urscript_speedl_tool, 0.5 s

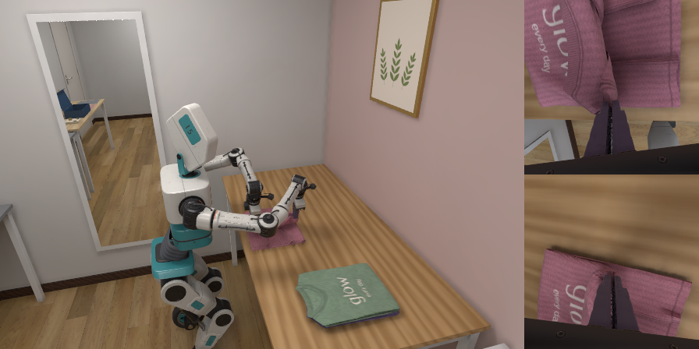R 150 961 1507, -2 94 33, 22 33 -92, 3. L -76 961 1444, -7 96 29, 22 30 -93, 3. Base. Camera 1050, -1 43 90, 100 3 0

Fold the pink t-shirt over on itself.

speedl(in_tool([-0.003, 0.029, 0.046, -0.01, -0.02, -0.01]), a=5) # right
rq_move(253) # right
speedl(in_tool([0.002, 0.029, 0.048, 0.00, 0.00, 0.00]), a=5) # left
rq_move(251) # left
set_base([0.000, 0.000, 0.000])
